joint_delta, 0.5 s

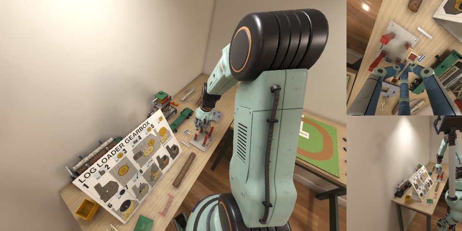R joints 25 21 118 9 33 -59, 381 -179 115, 4 1 -100, 90 44 4, 0, tips 0 -9 146, 6 4 146, -5 3 146. Torso joints 289. Base. Camera 41 174 719, 59 -31 -74, -46 -89 0

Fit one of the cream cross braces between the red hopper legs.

R497558506519435481500t500511494i488492491m513493491 B500500500
